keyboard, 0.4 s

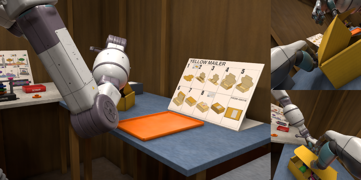R -165 169 1363, -22 89 40, -7 -43 90, 57, tips 21 19 153, 30 97 155, 6 97 155. L -144 301 1534, 57 79 -23, -72 62 31, 0, tips 21 -54 152, 32 -63 154, 5 -59 152. Base. Camera 362, 0 19 98, 100 0 0

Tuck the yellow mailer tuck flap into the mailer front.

R> d1 f32 w2 x1 L> s1
